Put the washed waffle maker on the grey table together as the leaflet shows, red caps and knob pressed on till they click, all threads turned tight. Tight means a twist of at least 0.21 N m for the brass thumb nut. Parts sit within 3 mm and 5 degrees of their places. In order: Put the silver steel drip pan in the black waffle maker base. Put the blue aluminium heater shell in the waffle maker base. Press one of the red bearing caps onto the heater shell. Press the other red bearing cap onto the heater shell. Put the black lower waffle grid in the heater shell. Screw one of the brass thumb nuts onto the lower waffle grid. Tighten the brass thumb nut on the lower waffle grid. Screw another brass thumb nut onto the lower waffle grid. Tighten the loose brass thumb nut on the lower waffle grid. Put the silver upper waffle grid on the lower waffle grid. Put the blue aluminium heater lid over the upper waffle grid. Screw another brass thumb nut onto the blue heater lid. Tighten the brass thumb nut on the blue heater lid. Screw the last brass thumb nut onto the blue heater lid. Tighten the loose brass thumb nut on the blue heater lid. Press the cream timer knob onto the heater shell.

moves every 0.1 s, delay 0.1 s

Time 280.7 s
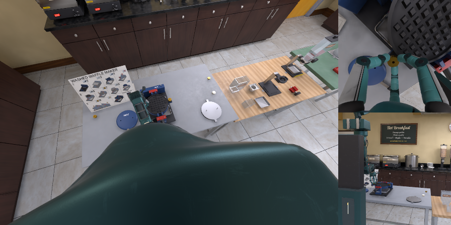C565 R448693354513599505559496419022t500478652i514508652m482510652e480638278

Rt500498500i500500499m499501499
Rt500497500i500500499m498501500
Rt500498499i500500498m498501499
R500500500t500501500
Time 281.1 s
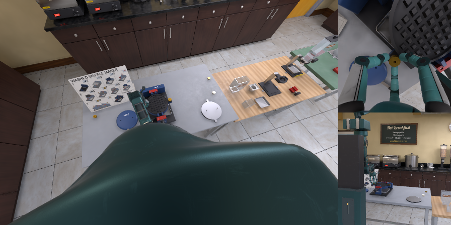C565 R448693354513599505559496419028t500476652i518510653m480511652e480637278

Rt500501500
Ri498499499
hold
R500499500498487499500
R500498499496470498500
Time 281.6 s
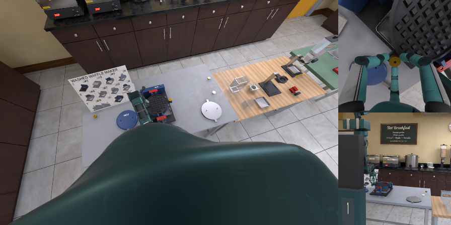C565 R448693354514599505560496420030t500477651i519511651m479512651e480637278

R500499500494460498500i497499499
R500501500494458499500
R500501501496471500500
R500500501498488500500
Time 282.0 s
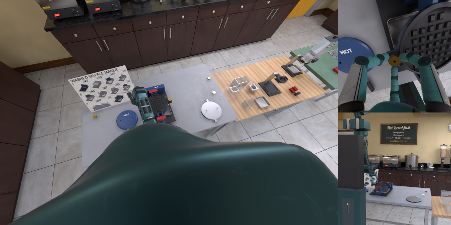C565 R448693354513599505593489464029t500477651i518511651m479512651e481636283

Ri497498499
R499500500500500500500
Rt500499501i501501501m499500501
Rt500503501i502501501m502499501
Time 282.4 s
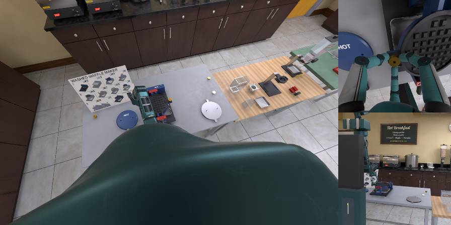C565 R448693354513599505594489469029t500476652i518510651m479512652e481635285

Ri502501501
Rt500504500m504498500
Rt500505500m504498500
Rt500501500m504498500
Rt500507497i491495496m509495496
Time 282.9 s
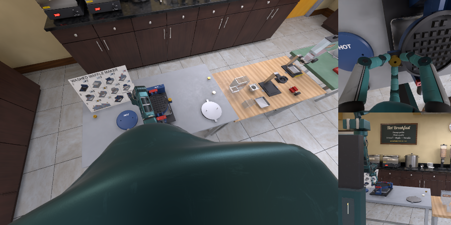C565 R448693354513599505594489468026t500480653i520511652m481511653e481635285

Rt500515492i481489490m519489489
R501500500t500517491i479488488m521488487
Rt500520489i476486485m524486484
Rt500522487i472484481m528484480
Rt500525485i469482477m531482476
Rt500527483i466480473m534480473
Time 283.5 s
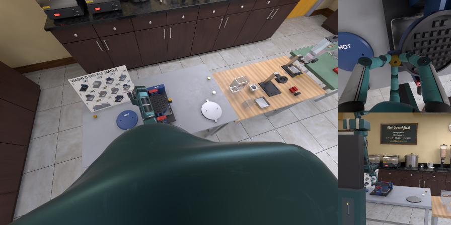C565 R448693354513599505594489468022t500482651i518510651m483510651e481635284

Rt500530481i463478469m537479469
R501500500501505500500t500529481
R501500500501510500500
R502499499502513500500
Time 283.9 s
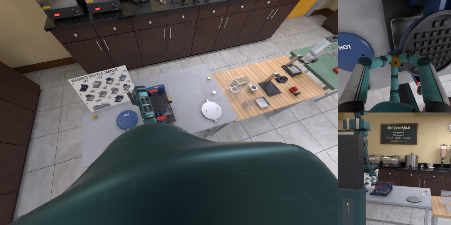C565 R448693354513599505594489466021t500483651i518510651m483510651e481635284

R501499499502515501500
R501499499502515501500
R501499499502515500500
R501499499503515500500
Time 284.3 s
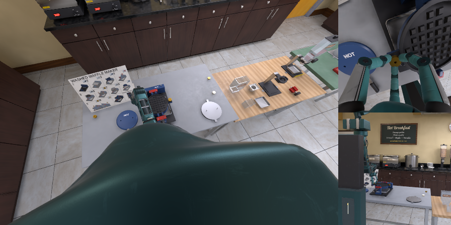C565 R448693354513599504585491448020t500483651i517510651m484509651e481636282

R501500500503515500500
R501499500502515500500
R501499500502515501500
R501499499502513501500
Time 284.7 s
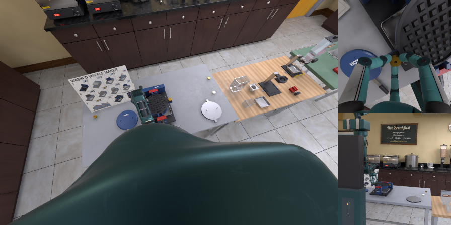C565 R448693354513599504573493432020t500483651i518510651m484509651e481637280

R502500498502509500500t500527483
R503500498501507499500
R503500498500506499500
R503500498500506500500t500525484i461478468
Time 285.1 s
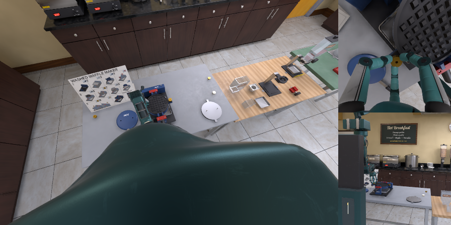C565 R448693354513599505564496423020t500486650i519511652m484509651e481637278

R503500497501506500500
R503501497501505500500
hold
Rt500524485i460478467m537480469
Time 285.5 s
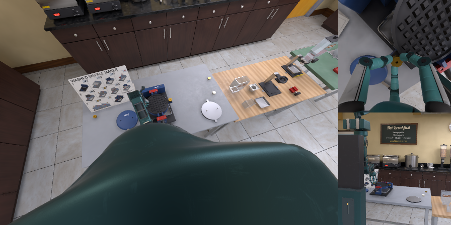C565 R447693354513599505560496420020t500486649i519511652m484509651e480637278

R503500497i460478467m537480469
R501499499500500500500i460478467m537480469
Ri460478467m538481469
Ri460478466m538481468
Ri460479466m538481468
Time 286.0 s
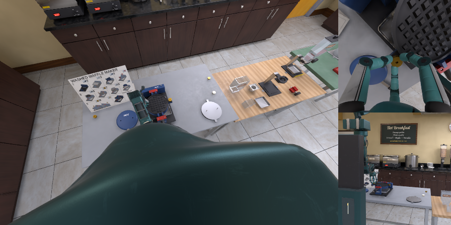C565 R447693355513599505561496421020t500486649i519511652m484509651e480637278

R500500500500500500500i460479466m538481468
Ri460479466m538481468
Rt500523486i459479466m538481469
Ri459479466m538482469
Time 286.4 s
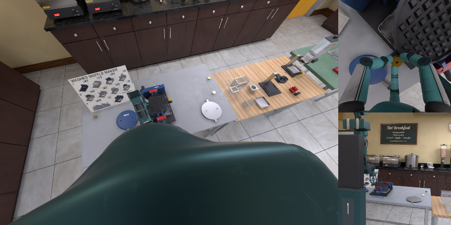C565 R447693355513599505562496422020t500486649i519511652m484509651e480637279

Ri459479466m538482468
Rt500513493i474487484m524489485
Rt500501499i497498499m503499499
Rt500499500i501500500m499500500
R501499499t500499500
Rt500498500i501501500m500500499
Rt500498499i502501499m499500499
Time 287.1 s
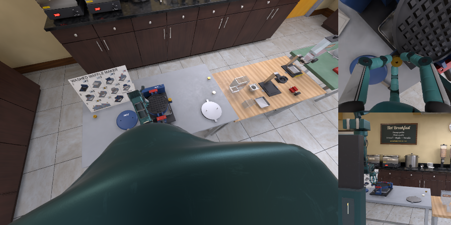C565 R447693355513599505561496421025t500484650i521512653m481511652e480637279

Rt500497499i503502499m498501499
Ri502501500
Rt500498500i500500501m499501500
Rt500496502m498501501
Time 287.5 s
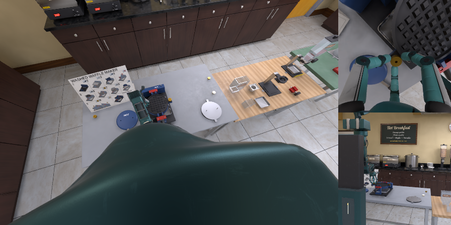C565 R447693355513599505561496421030t500480649i524514652m480512651e480637279

Rt500495502
Rt500495502m498501501
hold
Rt500498501
hold
R501500500500501500500t500494501i505503500m495503501
R502501499500503500500t500489501i510506500m490506501
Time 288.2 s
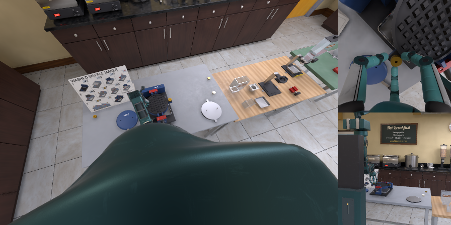C565 R447693355513599505561496421035t500474652i522513653m478513652e480637279

R503498498500503499500t500484500i514508499m486508500
R501491498t500482500i516509500m484509500
R500482499t500482500i516509500m484510500
R500475500t500482500i516510500m483510500
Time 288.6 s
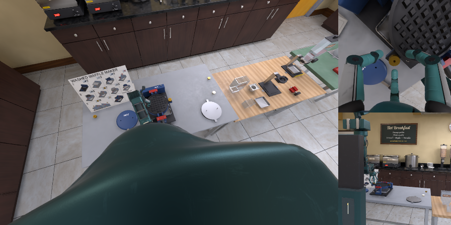C565 R448691354514599505558496419065t500458653i535520652m465520653e480637278

R500474500t500482500i516510500m483510500
R500479500t500482500i517510500m483510500
R500487500t500482500i517510500m484509500
Rt500482499i516509499m484509499
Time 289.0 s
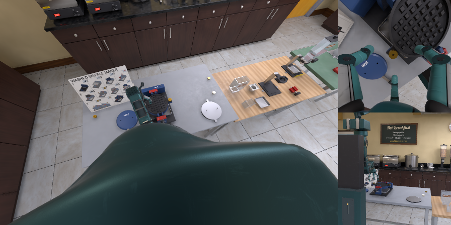C565 R448682354513599505558496419110t500436653i555532653m445532653e480637279

R500499500t500483498i516509498m484509498
Rt500486496i516509494m484509494
Rt500484493i516509491m484509491
Rt500481488i516509488m484509488
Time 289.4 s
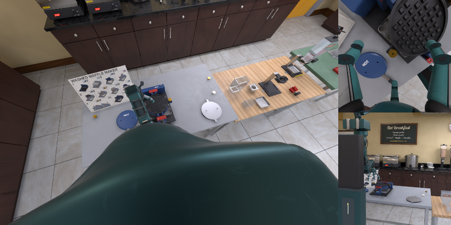C565 R448680354514599505558496419148t500414651i575543651m425543651e479637279

Rt500481486i516509489m484509489
Rt500487489 B507500492
B521500477
R500501502t500499498 B536499460
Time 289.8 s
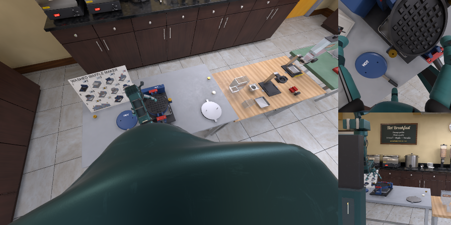C565 R448680355514599505558496419148t500393637i593554639m407554639e479637280

B548498448
R500504507 B553497443
B552497445
B542498455
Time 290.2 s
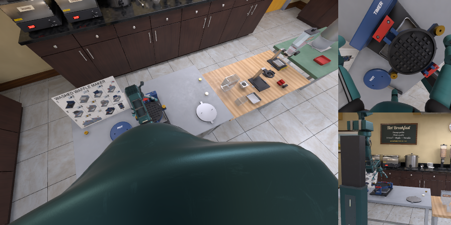C565 R448680354514599505558496419148t500392635i595555638m406555638e480637279

B528499471
B511500488
R500496493
hold
